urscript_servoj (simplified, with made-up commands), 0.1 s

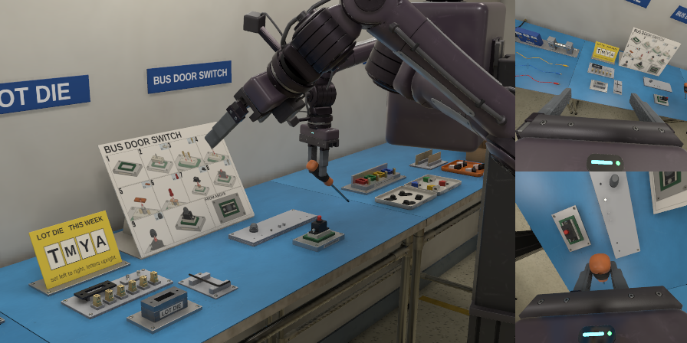R joints 91 61 -105 115 -76 -6 -99, 407 -255 1066, 1 1 -100, 89 -46 1, 32. L joints 113 147 -67 132 -83 34 -99, 255 462 1328, 73 -22 -64, -16 -97 16, 110. Torso joints 919. Base. Camera -199 1287 1510, 44 -86 -26, -89 -46 0
right: servoj([1.5808, 1.0643, -1.8275, 2.0130, -1.3300, -0.1058, -1.7230])
right: rq_move(182)
left: servoj([1.9689, 2.5628, -1.1777, 2.3033, -1.4442, 0.5868, -1.7285])
left: rq_move(0)
set_torso([0.919])
set_base([0.000, 0.000, 0.0000])

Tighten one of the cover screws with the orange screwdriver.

right: servoj([1.5838, 1.1070, -1.8144, 2.0356, -1.3041, -0.0937, -1.7459])
right: rq_move(185)
left: servoj([1.9690, 2.5642, -1.1768, 2.3038, -1.4448, 0.5879, -1.7293])
